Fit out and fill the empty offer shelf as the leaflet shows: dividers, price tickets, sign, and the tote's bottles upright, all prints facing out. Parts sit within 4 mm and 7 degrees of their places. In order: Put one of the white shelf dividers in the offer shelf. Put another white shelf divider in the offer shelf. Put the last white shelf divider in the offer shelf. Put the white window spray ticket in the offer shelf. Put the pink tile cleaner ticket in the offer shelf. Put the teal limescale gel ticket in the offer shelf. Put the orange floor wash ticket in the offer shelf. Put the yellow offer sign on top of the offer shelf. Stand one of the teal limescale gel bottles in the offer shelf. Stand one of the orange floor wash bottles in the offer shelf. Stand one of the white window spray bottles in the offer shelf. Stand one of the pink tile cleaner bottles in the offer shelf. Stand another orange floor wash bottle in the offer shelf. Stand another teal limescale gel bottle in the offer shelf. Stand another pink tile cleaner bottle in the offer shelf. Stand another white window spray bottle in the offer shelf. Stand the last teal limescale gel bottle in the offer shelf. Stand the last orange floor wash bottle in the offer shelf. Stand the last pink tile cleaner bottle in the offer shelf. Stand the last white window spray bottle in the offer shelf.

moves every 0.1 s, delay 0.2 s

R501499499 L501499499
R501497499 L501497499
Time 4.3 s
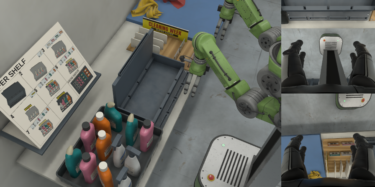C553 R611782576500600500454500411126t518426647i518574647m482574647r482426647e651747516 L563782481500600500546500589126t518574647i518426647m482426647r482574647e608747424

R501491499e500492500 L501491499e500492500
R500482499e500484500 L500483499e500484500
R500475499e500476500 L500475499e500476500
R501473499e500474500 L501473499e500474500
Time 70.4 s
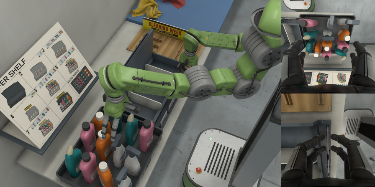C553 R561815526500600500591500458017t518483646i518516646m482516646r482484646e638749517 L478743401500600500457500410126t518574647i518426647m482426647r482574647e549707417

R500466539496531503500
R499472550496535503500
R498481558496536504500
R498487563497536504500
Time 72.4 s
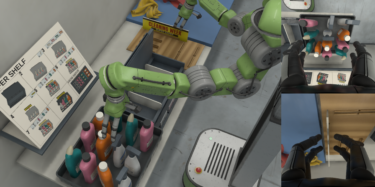C553 R557803609477597511457500410030t518477646i518523646m482523646r482477646e620746542 L478743401500600500457500410126t518574647i518426647m482426647r482574647e549707417

R500509500
R501515499500500501500t500504500i500496500m500496500r500504500
R501518499t500504500i500496500m500496500r500504500
R501516500t500504500i500496500m500496500r500504500
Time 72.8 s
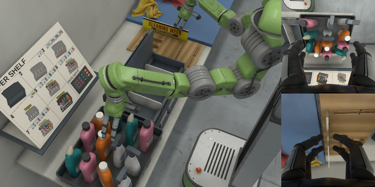C553 R556806609477597511457500410023t518481646i518520646m482520646r482480646e620747542 L478743401500600500457500410126t518574647i518426647m482426647r482574647e549707417

R501511500t500504500i500496500m500496500r500504500
R501505500t500504500i500496500m500496500r500504500
Rt500504500i500496500m500496500r500504500
Rt500504500i500496500m500496500r500504500
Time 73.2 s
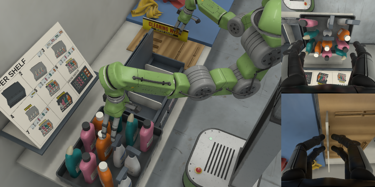C553 R556812608477597511457500410014t518485646i518516646m482516646r482484646e620748542 L478743401500600500457500410126t518574647i518426647m482426647r482574647e549707417

Rt500504500i500496500m500496500r500504500
Rt500504500i500496500m500496500r500504500
Rt500504500i500496500m500496500r500504500
Rt500499500i500495500m500500501r500504500
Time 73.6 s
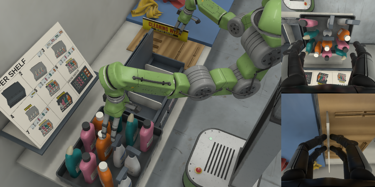C553 R556812608476597511457500410005t518490646i518511646m482511646r482489646e620748542 L478743401500600500457500410126t518574647i518426647m482426647r482574647e549707417

Ri500501500m500501500r500505500
Rt500505498i500494497m500494497r500505497
Rt500511495i500486493m500485493r500514493
R501498500t500516492i500477488m500477488r500521488
R501490500t500515492i500477488m500477488r500521488
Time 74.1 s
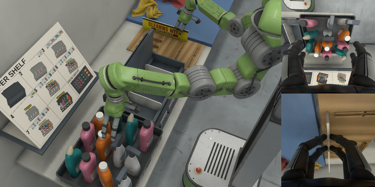C553 R556812608476597511457500410003t518491646i518510647m482511647r482492647e620748542 L478743401500600500457500410126t518574647i518426647m482426647r482574647e549707417

R500481499501499500500t500515493
R496470496501494500500
R491461491500489500500
R484453485500483501500
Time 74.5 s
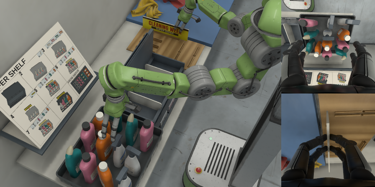C553 R556808608477597512457500410000t518493646i518508646m482508646r482493646e620747541 L478743401500600500457500410126t518574647i518426647m482426647r482574647e549707417

R478450479500479501500
R474450474500478500500
R472451472499478500500
R470454470499478501500
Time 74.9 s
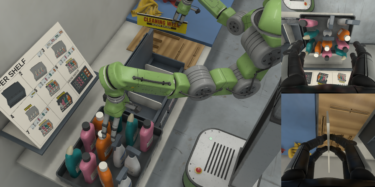C553 R550791603474596507477501403000t519493646i518508646m482508646r482493646e618744542 L478743401500600500457500410126t518574647i518426647m482426647r482574647e549707417

R469456469499479501500
R467456468499478501500
R466457468499477501500
R467457468499476501500
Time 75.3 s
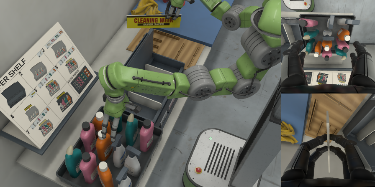C553 R537772590473596499507501400000t519493646i518508646m482508646r482493646e610737543 L478743401500600500457500410126t518574647i518426647m482426647r482574647e549707417

R470457467499476501500
R474457464499477501500
R477458462500478501500
R477461458500478501500
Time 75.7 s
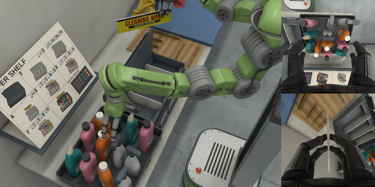C553 R523755577474596489540500408000t519493646i518508646m482508646r482493646e599726545 L478743401500600500457500410126t518574647i518426647m482426647r482574647e549707417

R477467454499478501500
R477480450499477500500
R476492448499476501500
R477507452499477501500
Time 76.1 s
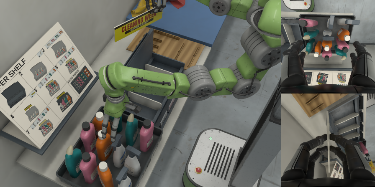C553 R514741562478596483563501422000t519493646i518508646m482508646r482493646e590713541 L478743401500600500457500410126t518574647i518426647m482426647r482574647e549707417

R480515460499481501500
R487517472499486501500
R493513483499491501500
R499507493t500515492r500520489
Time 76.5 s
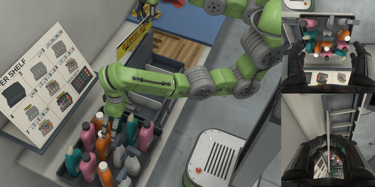C553 R503741540486596476586500450000t519493646i518508646m482508646r482493646e581709535 L478743401500600500457500410126t518574647i518426647m482426647r482574647e549707417

R501502498
hold
hold
R501502503499500500500
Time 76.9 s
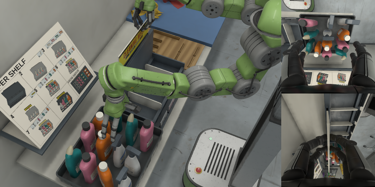C553 R501745535488596474590500457000t519493646i518508646m482508646r482493646e579711533 L478743401500600500457500410126t518574647i518426647m482426647r482574647e549707417

R501505504498499499500
R501507504
R502507502
R503507502
